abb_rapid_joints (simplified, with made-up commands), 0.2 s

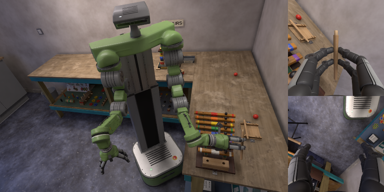R joints 28 -36 92 62 106 164 -12, 387 -361 102, 0 0 -100, 0 100 0, 126, tips 18 -74 147, 18 74 147, -18 74 147, -18 -74 147. L joints -19 8 37 60 71 111 -10, 622 268 156, 37 89 -29, 76 -11 64, 6, tips 19 10 146, 18 -12 146, -18 -11 146, -18 11 146. Torso joints 696. Base. Camera 963 -277 955, -75 21 -62, 38 91 -15
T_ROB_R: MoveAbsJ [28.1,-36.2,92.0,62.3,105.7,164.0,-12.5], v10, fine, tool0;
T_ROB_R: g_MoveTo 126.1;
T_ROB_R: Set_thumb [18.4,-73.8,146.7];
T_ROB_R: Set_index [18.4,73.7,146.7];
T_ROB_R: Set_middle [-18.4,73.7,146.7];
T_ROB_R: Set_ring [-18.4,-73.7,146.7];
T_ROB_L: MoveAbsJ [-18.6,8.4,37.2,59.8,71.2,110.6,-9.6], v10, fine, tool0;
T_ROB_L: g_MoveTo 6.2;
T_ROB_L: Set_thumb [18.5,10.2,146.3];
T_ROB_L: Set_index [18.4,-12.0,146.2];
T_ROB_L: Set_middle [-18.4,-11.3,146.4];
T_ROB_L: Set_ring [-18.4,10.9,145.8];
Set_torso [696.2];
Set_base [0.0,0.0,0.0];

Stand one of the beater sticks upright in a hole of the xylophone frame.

T_ROB_L: MoveAbsJ [-22.7,5.9,37.3,58.5,68.2,105.6,-18.0], v200, fine, tool0;
T_ROB_L: g_MoveTo 0.0;
T_ROB_L: Set_thumb [18.5,1.1,142.4];
T_ROB_L: Set_index [18.4,3.0,139.7];
T_ROB_L: Set_middle [-18.4,3.3,140.3];
T_ROB_L: Set_ring [-18.4,-2.6,139.5];
Set_base [0.0,0.1,0.0];
